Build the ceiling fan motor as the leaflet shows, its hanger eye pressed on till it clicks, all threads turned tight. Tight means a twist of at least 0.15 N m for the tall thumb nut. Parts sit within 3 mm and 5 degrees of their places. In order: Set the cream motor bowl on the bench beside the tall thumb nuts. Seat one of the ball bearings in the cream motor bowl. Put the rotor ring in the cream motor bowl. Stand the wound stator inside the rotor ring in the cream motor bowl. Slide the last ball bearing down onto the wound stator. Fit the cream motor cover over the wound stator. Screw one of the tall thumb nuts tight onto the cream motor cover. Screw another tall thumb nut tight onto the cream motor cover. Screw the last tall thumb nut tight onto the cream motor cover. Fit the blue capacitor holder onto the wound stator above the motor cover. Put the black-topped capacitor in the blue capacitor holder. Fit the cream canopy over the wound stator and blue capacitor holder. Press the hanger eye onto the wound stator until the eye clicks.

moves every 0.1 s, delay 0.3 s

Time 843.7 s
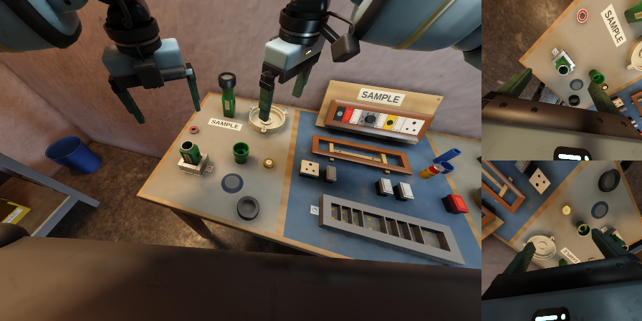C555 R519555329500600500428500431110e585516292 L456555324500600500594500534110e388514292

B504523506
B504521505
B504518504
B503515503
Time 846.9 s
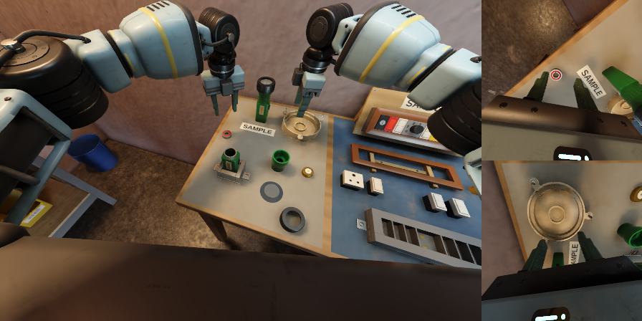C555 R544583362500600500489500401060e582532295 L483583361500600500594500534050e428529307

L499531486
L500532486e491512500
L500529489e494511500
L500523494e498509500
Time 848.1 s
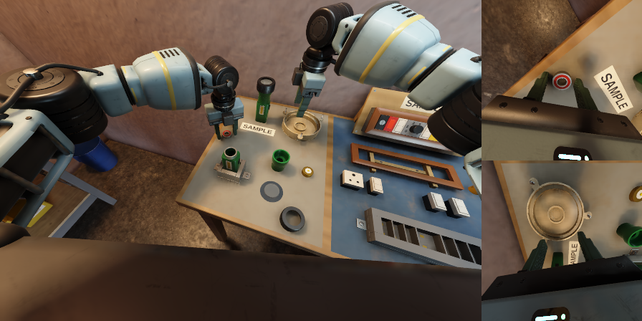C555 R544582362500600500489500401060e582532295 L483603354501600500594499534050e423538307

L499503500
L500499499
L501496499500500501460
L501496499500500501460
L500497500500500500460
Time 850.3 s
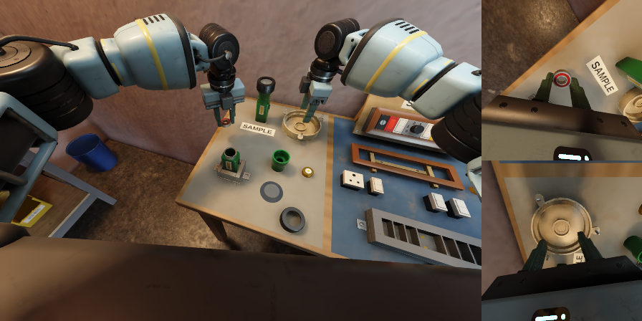C555 R552590362500600500489500401060e586536293 L483585351500600500594500534033e421528306

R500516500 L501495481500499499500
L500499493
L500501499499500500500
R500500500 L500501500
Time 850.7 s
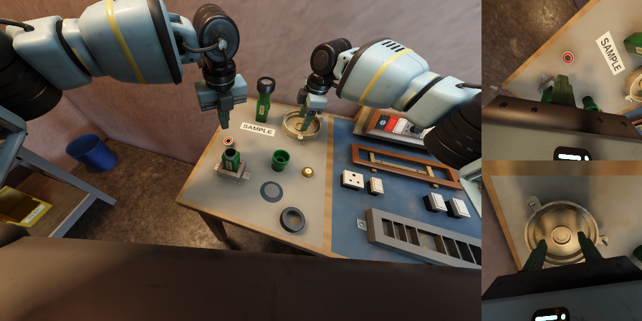C555 R553599362500600500489500401060e586540293 L484576336500600500594500533000e414523305

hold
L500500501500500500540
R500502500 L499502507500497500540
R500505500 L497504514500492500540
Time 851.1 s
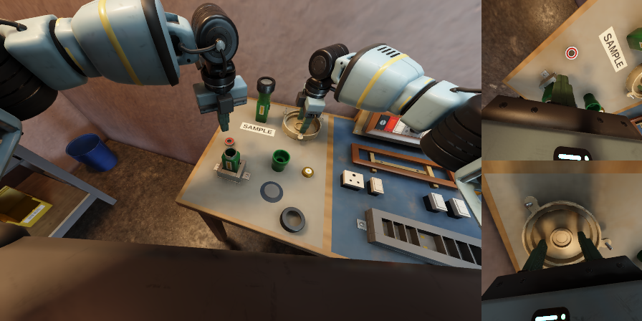C555 R552601362500600500489500401060e586541293 L484576334500600500594500534000e413523304

R500507500 L495508524500487500534
R500507500500500500460 L494509532500484500500
R500505500500500500460 L495509530501485500500
R500503500500500500460 L497506522501489500500
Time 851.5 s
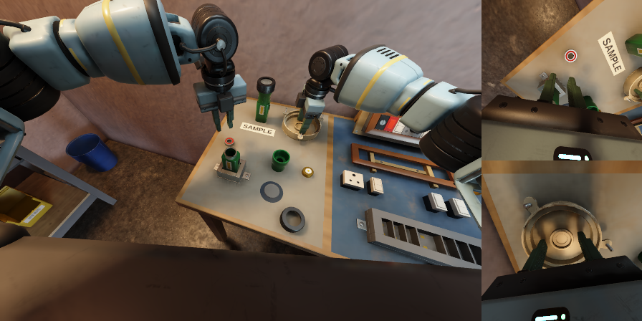C555 R553602362500600500489500401060e586542293 L483577337500600500592500539031e414524305

R500503500500500500490 L498504513500494500500
R500503500500500500490
R500503500500500500490
L500500500501500500500
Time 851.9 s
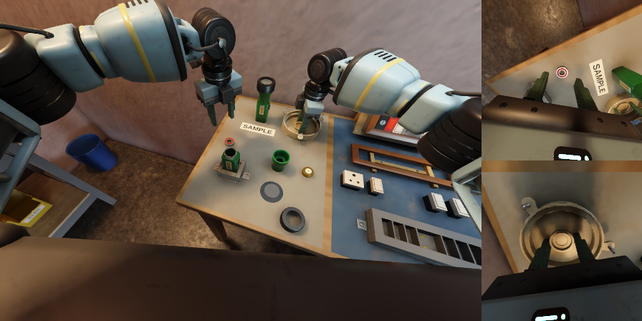C555 R553603362500600500489500401045e586543293 L482580349500600500582500557050e418526306

hold
hold
R500497500 L502505498
R500490500 L504512496
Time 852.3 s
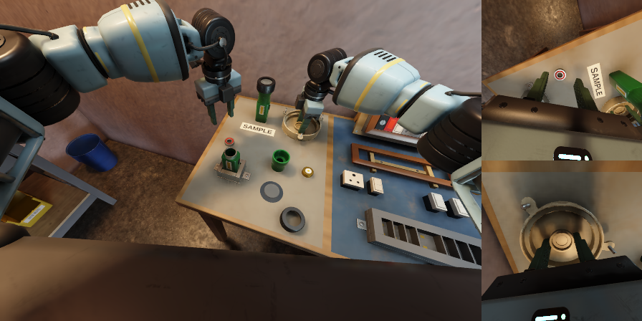C555 R553603363500600500489500401045e586543293 L481581350500600500581500559050e418527306

R500477500 L506520493
R500467500 L508525490
R500462500 L509528489
R500465499 L508528490
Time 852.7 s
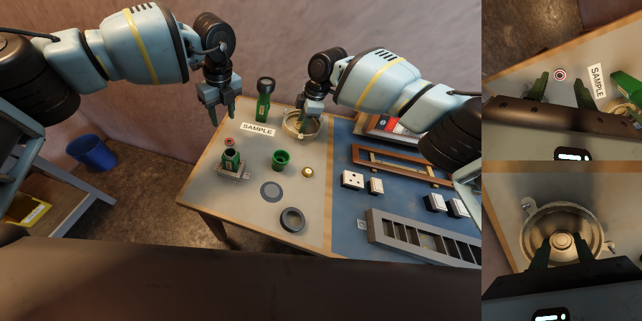C555 R553602362500600500489500401045e586542293 L482583349500600500581500559050e418528306

R500474499 L505525493
R500483500 L502520497
R500492500 L501515499
R500496500 L500510499
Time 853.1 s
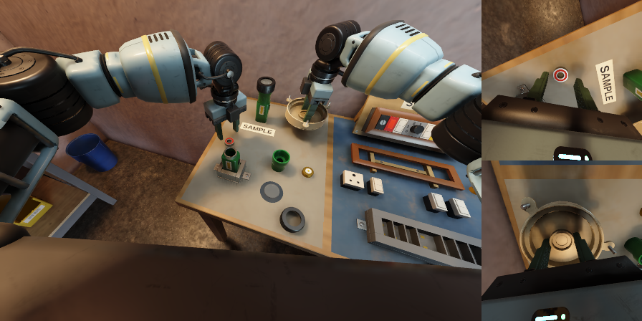C555 R553588362500600500489500401045e587536293 L485594345500600500581500559050e419533306

Re500496500 L500505500
hold
R500499500
L500500499500500500460
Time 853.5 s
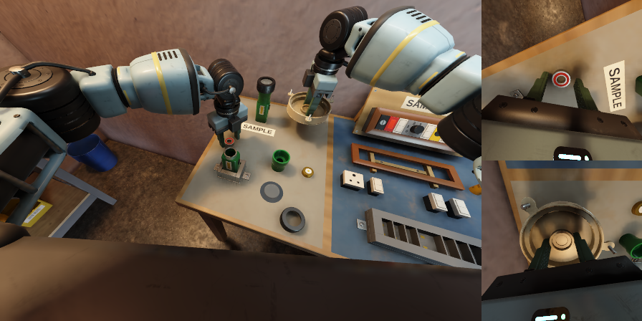C555 R552584362500600500489500401045e587534293 L486601344500600500581500559050e420537306

L500500500500500500460
L500500500500500500460
L500500500500500500490
L500500499500500500490
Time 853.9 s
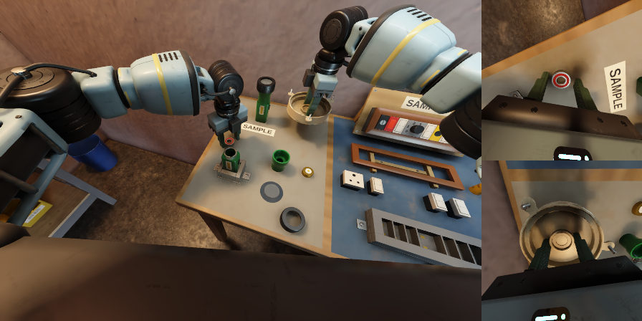C555 R553584362500600500489500401045e587533293 L486602344500600500581500559042e420537307

L500500500500500500490
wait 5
R495497493500499500500 L500492499
R489495486500498500500 L500483500
R482492475500498500500 L500471500e498482499
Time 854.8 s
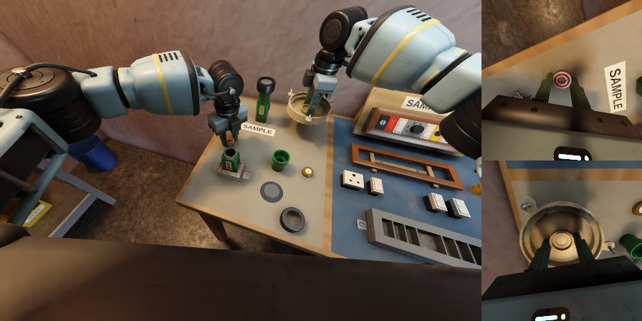C555 R553584362500600500489500401045e587533293 L486602344500600500581500559034e420537307

R476491466500497500500 L498464498e498477499
R473491459500497500500 L494460493
R472492455499497500500e512496494 L489461486
R473492453499497500500e511495494 L483467478
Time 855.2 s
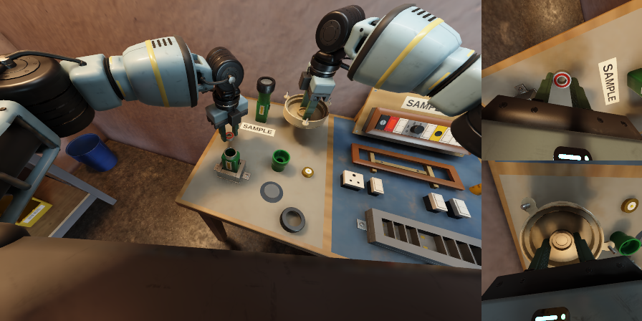C555 R547582355500600500492500400045e590533292 L486593344500600500581500559034e419533306

R474493452499497500500e507494496 L478473471499499500500
R476494452 L474477465499499500500
R476495451499498500500 L473479464
R477496451 L474481466500499500500
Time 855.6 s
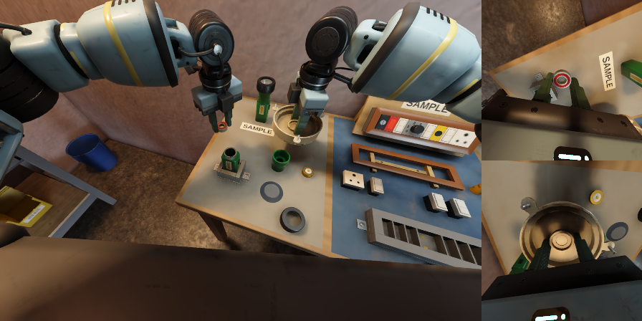C555 R535579336500600501496501400045e595531289 L480578337500600501581500559034e413524304

R477496452500499500500 L477483469
R478496454500499500500e493494503 L483487477
R481496458499498500500e491494504 L489492486
R485497469e491495504 L495496493
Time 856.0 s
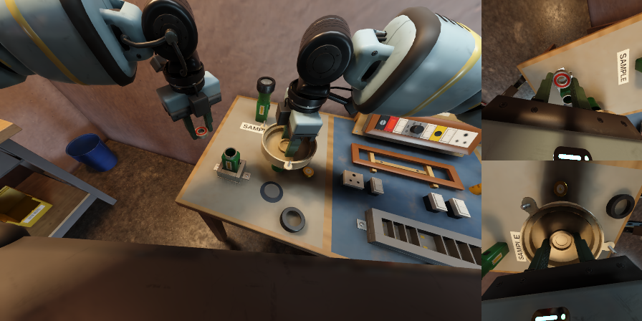C555 R525578315500600500499500400045e597530288 L469569322500600501580499560034e398519299

R490498480
R495498490
hold
hold
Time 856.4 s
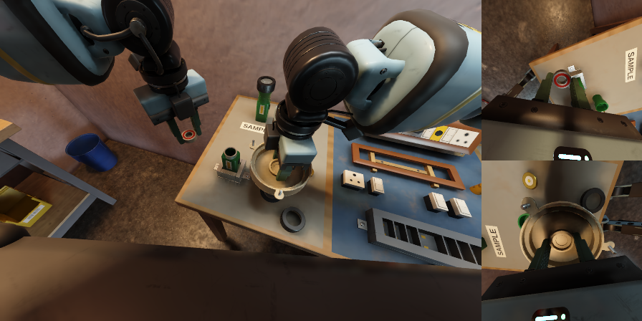C555 R518576300500600500501500400045e594528290 L465566317500600501580500560034e392518295

hold
hold
B499497499
B499494499
B498490498
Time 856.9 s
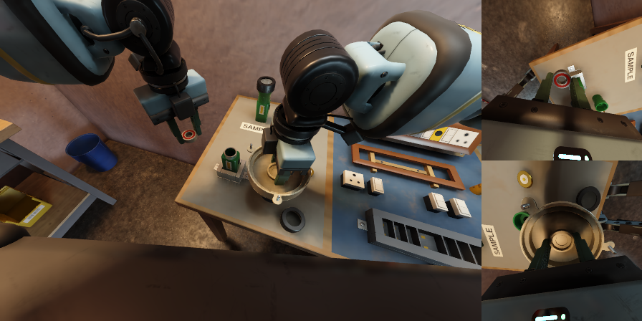C555 R517576298500600500501500400045e593528290 L465566317500600500580500560034e392518295

B497487498
B497485497
B496482497
B495479496
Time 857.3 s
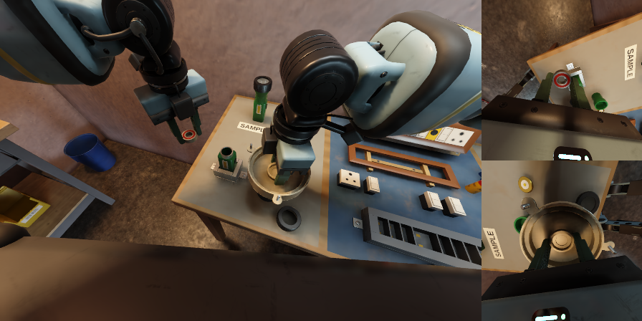C555 R517576298500600500501500400045e592528290 L465566317500600500580500560034e391518295

B495476496
B494474495
B494471495
B493469494
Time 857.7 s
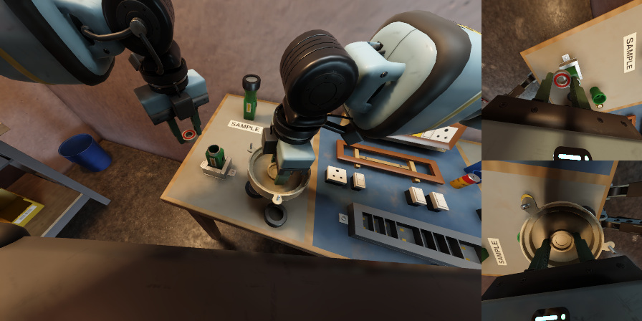C555 R517576298500600500501500400045e592528291 L465566317500600500580500560034e391518295

B493467494
B492466493
B492464493
B492463493
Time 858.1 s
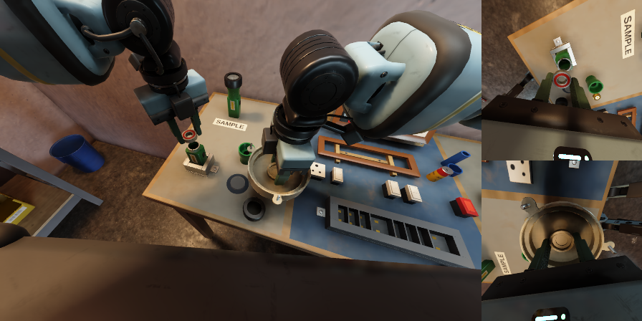C555 R517576298500600500501500400045e591528291 L465566317500600500580500560034e390518295

B492462493
B491461493
B491460493
B491460493
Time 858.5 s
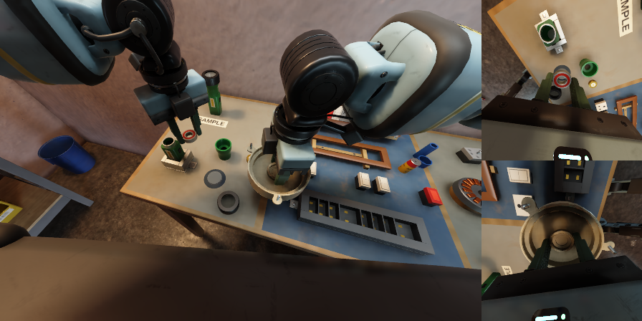C555 R517576298500600500501500400045e591528291 L465566317500600500580500560034e390518295

B491460492
B491460492
B491460493
B491461493
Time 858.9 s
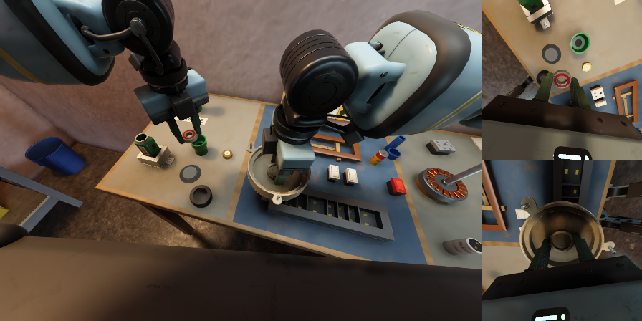C555 R517576298500600500501500400045e590528291 L465566317500600500580500560034e389518295

B492463493
B492464493
B492465494
B493467494
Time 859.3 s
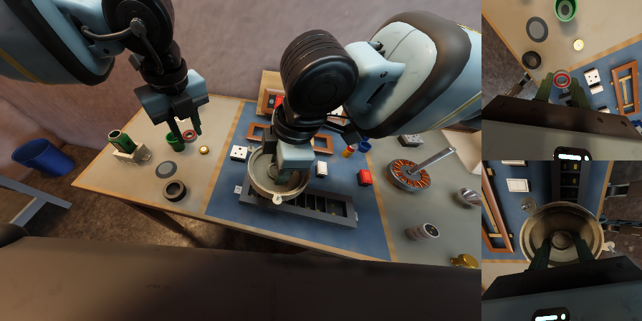C555 R517576298500600500501500400045e590528291 L465566317500600500580500560034e389518295

B493469494
B494471494
B494473495
B495475496
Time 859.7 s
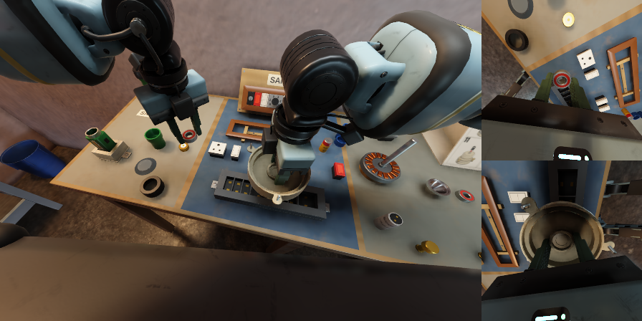C555 R517576298500600500501500400045e591528291 L465566317500600501580500560034e390518295

B495478496
B496481496
B496484497
B497486498
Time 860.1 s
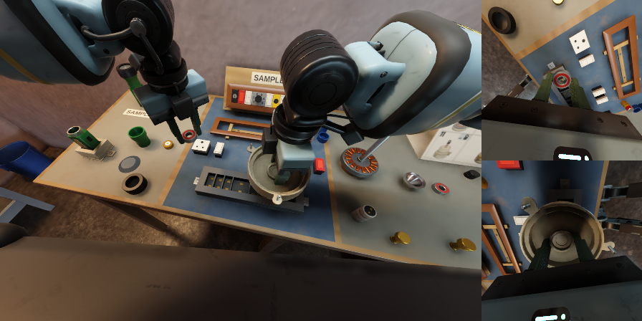C555 R517576298500600500501500400045e591528291 L465566317500600500580500560034e390518295

B498489498
B499493499
B499497499
B499498500
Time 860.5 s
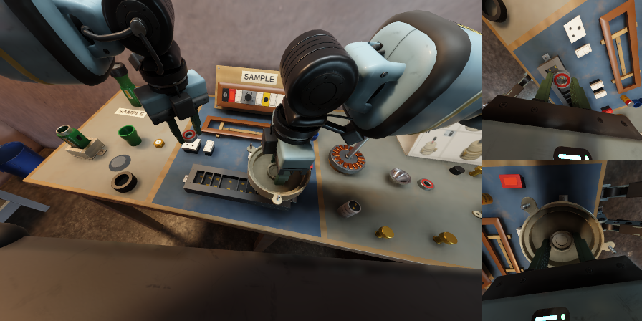C555 R517576298500600500501500400045e592528290 L465566317500600500580500560034e391518295

B500497499
B500495499
B499492498
B499488498
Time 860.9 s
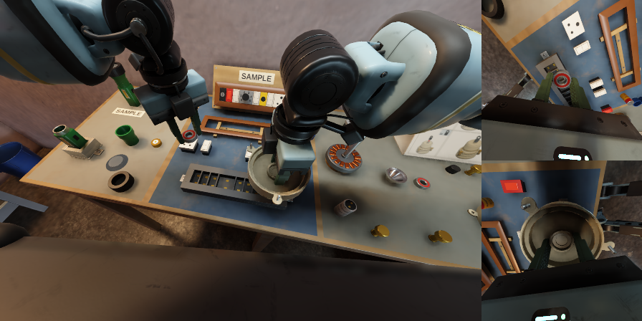C555 R517576298500600500501500400045e593528290 L465566317500600500580500560034e392518295

B499485498
B499482497
B498479496
B498476496
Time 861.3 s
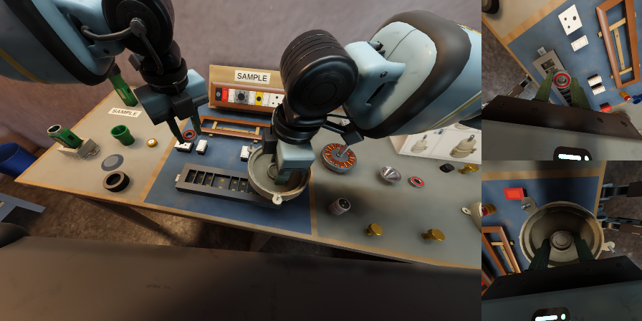C555 R517576298500600500501500400045e592528290 L465566317500600500580500560034e391518295

B498474496
B498472495
B497470494
B497468494
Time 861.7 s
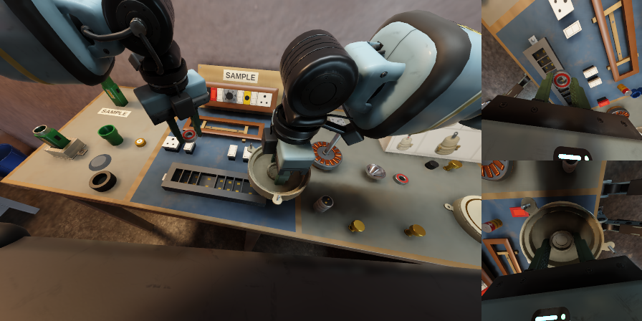C555 R517576298500600500501500400045e591528290 L465566317500600500580500560034e390518295

B497466494
B497465494
B497463494
B497462494
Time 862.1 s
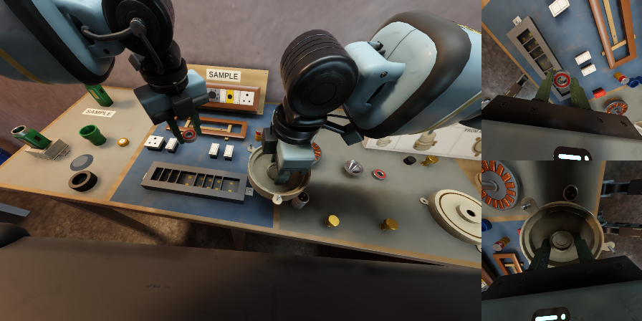C555 R517576298500600500501500400045e591528291 L465566317500600500580500560034e390518295

B497461493
B497461493
B497460493
B497460493
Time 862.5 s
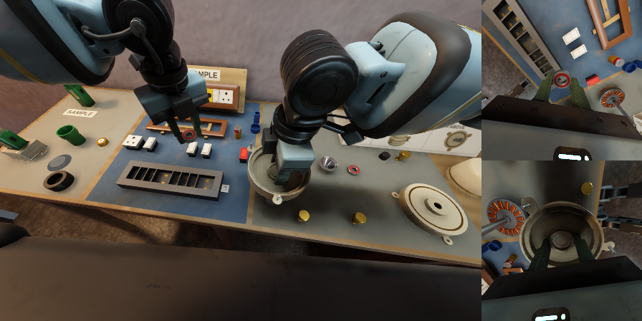C555 R517576298500600500501500400045e590528291 L465566317500600500580500560034e390518295

B496460493
B496460493
B497461493
B497462493
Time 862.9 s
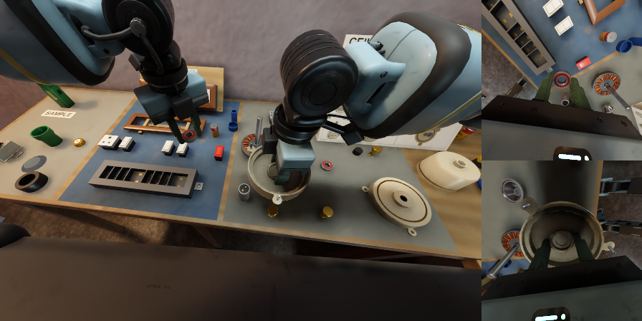C555 R517576298500600500501500400045e590528291 L465566317500600500580500560034e389518295

B497463493
B497464494
B497465494
B497467494
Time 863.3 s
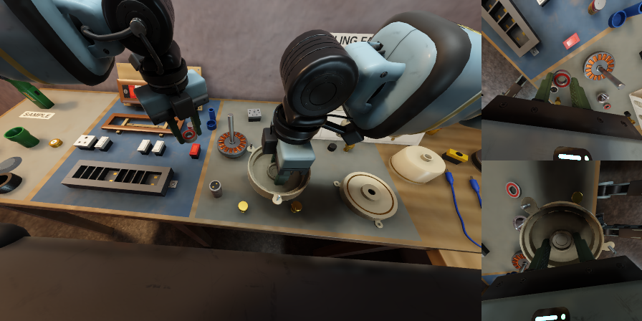C555 R517576298500600500501500400045e590528291 L465566317500600500580500560034e390518295

B498469494
B498472495
B498474496
B498476496
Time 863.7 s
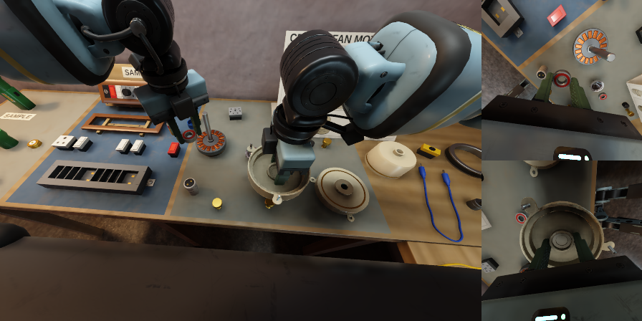C555 R517576298500600500501500400045e591528291 L465566317500600500580500560034e390518295

B498478496
B498481497
B499485497
B499488498
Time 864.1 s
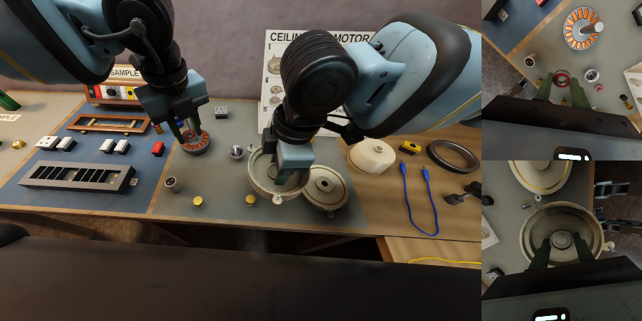C555 R517576298500600500501500400045e591528290 L465566317500600500580500560034e390518295

B499490498
B499493499
hold
hold
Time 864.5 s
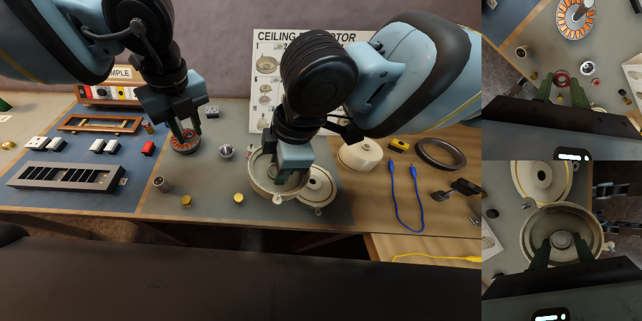C555 R517576298500600500501500400045e592528290 L465566317500600500580500560034e391518295

hold
hold
hold
R493500501500499500500 L493500497
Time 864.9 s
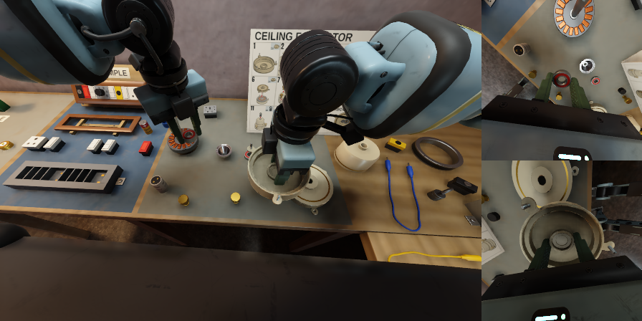C555 R517576298500600500501500400045e593528290 L465566317500600500580500560034e392518295

R484501504 L483500493
R471502507500498500500 L470499489
R462502509500497500500 L461499485
R455503510500496500500 L455499482
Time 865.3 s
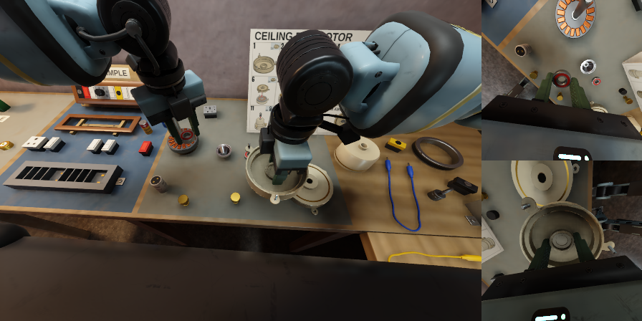C555 R515576299500600500501500400045e591528291 L463566316500600501580500560034e390518294

R453504511500496500500 L452500481499499500500e460507465
R452505511501496501500 L454500481e465506464
R452507511501496501500 L459500483e470505465
R455511511500496500500 L469499487500500501500e479505473
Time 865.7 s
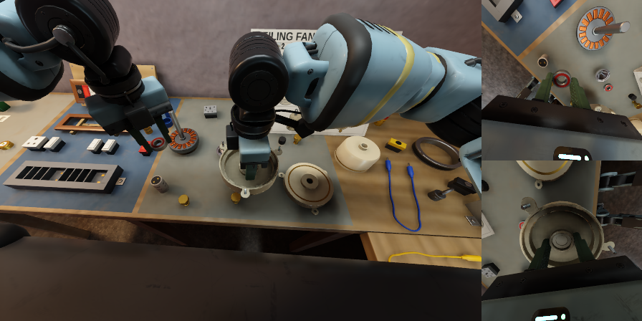C555 R498578303500600499506499400045e577529296 L446566309500600501580499560034e377520285

R461517510500496500500 L480500492
R476526506 L491500497
R491530503e491514500
R500526501e500511500 L501499500
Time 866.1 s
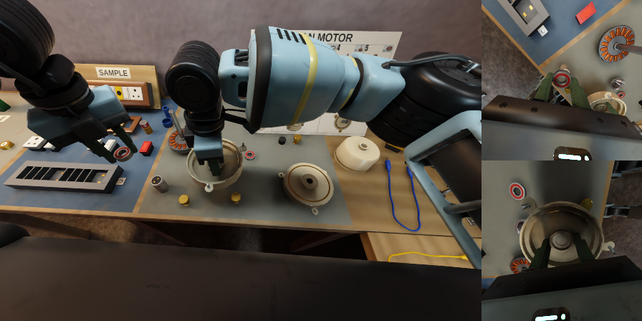C555 R479583308501600499512499401045e557530299 L431566303500600500580500561034e363523271

R500517500e501508500
R500509500e500505500
hold
R500498500
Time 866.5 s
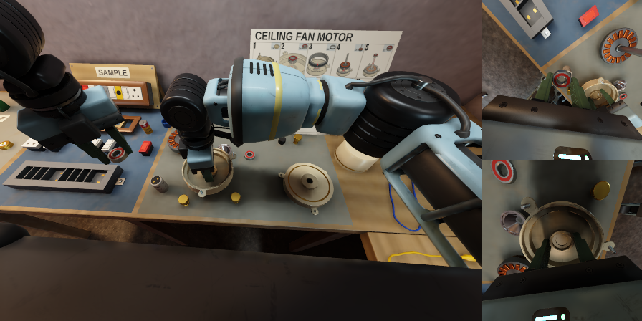C555 R474594309500600500513500401045e550536298 L429566303500600500580500561034e362524268

hold
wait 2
R500506500
R499512500
R499514500
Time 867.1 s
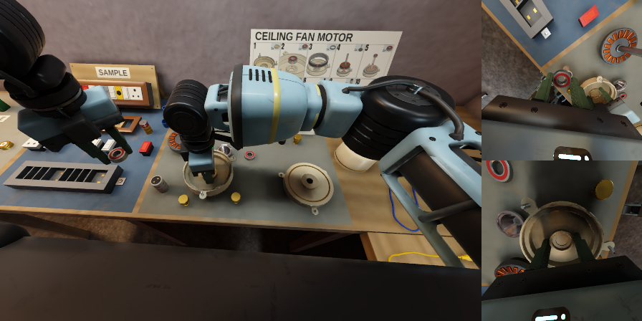C555 R474596309500600500513500401045e550537298 L429566303500600500580500561034e362524269

R500511500
R500508500
R500506500
R500504499
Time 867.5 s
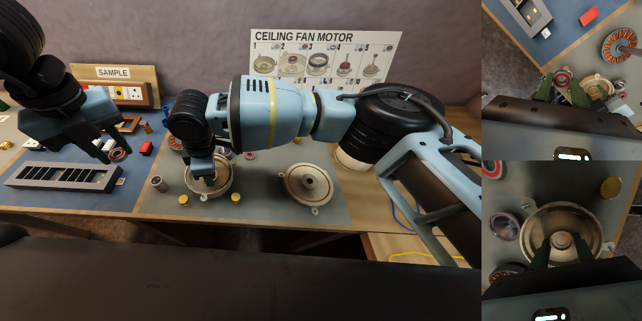C555 R474601309500600500513500401045e550540298 L429566303500600500580500561034e362524269

hold
hold
hold
R500501500500500500513
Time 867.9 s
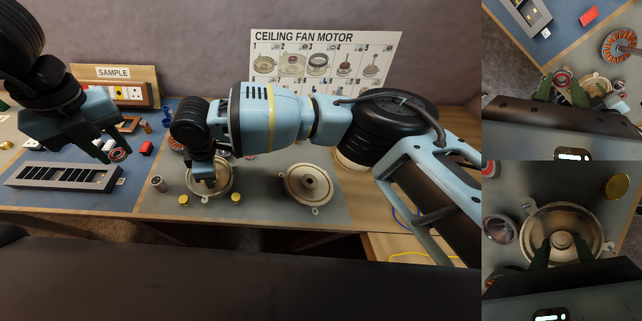C555 R474603309500600500513500401045e550542298 L429566303500600500580500561034e362524269

hold
hold
hold
hold
hold
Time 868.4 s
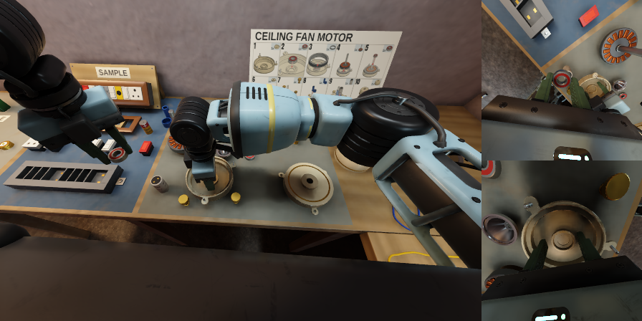C555 R474603309500600501513501401058e550542298 L429566303500600500580500561034e362524269

R500491500
R500481500 L501500500
R501467500e502480501 L507502500
R503459500e502476501 L515505501
R514460501500499500500e513479501 L526508503
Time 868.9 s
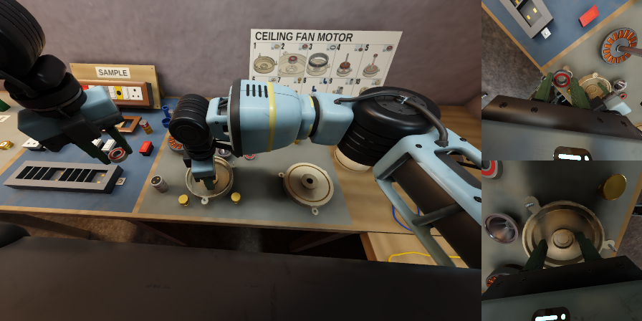C555 R474601309500600500513500401058e550541298 L429566303500600500580500561034e362524269

R528469503e528482500 L535510505
R542480506500498500500 L543512505
R549490507500497500508 L547514505
R553498506499498500500 L547516505500499499500
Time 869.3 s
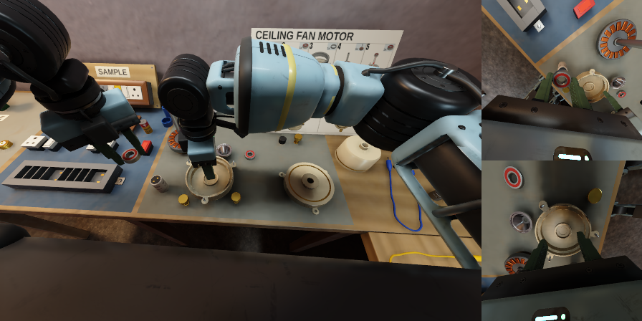C555 R478584309500600500514500401058e553532298 L438568303500600500579500561034e366523274

R555499506499498500500 L546516506e539500530
R556500506500497500500 L544518505e539502527
R556500506500497499500e548498484 L541521504e537505524
R556500507500498499500 L529526502
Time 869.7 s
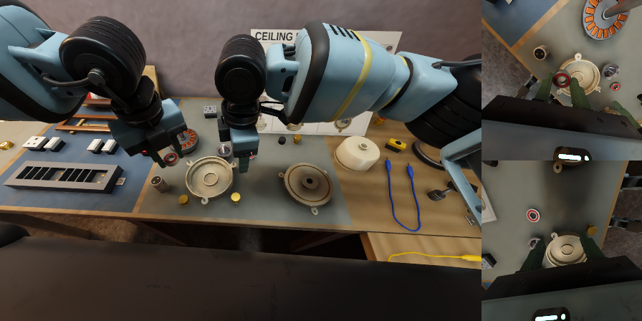C555 R499581312499600500517500401066e572530297 L457575306500600500579500561034e380523288

R556500507500498500500 L516529502
R555501506500497500500 L505525501
R555500506500497499500 L501518500
R555500506500498499500e537499472 L500509499
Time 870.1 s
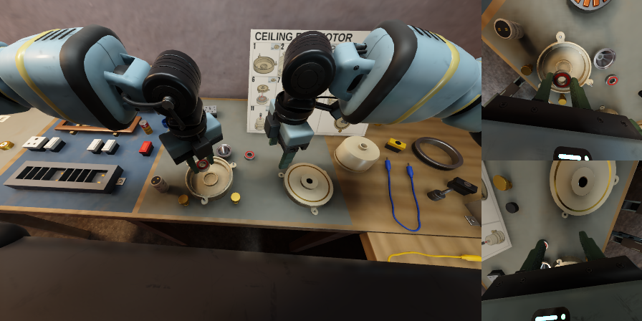C555 R523581314500600500521500402066e593531290 L472585307500600500579500562034e395525298

R556500507500498500500
R556500507500497500500
R556501507
R555501507500498499500
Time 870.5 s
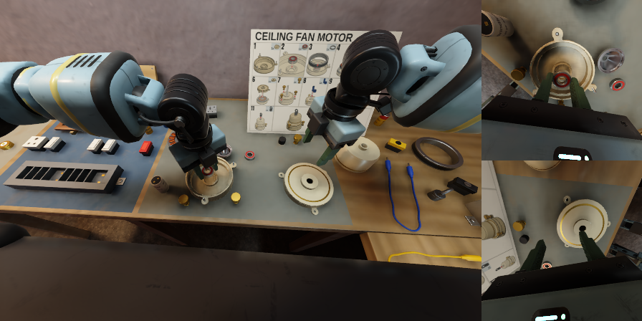C555 R547581316500600500525500403066e611532279 L473591308500600500579500562034e397530299

R556500506500497499500
R556500506e519500473
R556500506500498500500e516498475
R555500507500497500500e513499478
